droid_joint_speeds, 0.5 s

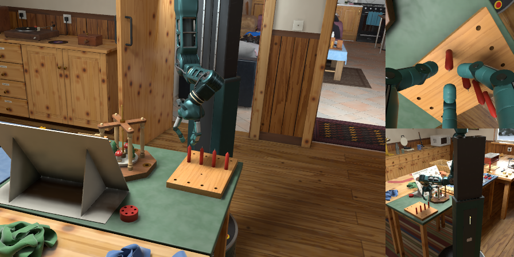R joints -69 3 94 -40 -108 -81, 247 254 901, 0 0 -100, -78 63 0, 28, tips 0 -26 152, 18 10 152, -18 10 152. Torso joints 835. Base. Camera 1148 1248 1502, -62 -68 -38, -75 66 5

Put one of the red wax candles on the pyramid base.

[0.00, 0.02, -0.28, 0.04, 0.20, 0.17, 0.81, 0.000, 0.005, -0.001, 0.000, 0.000, 0.000, 0.002, 0.001, -0.002, 0.000, 0.000, 0.000, 0.000]
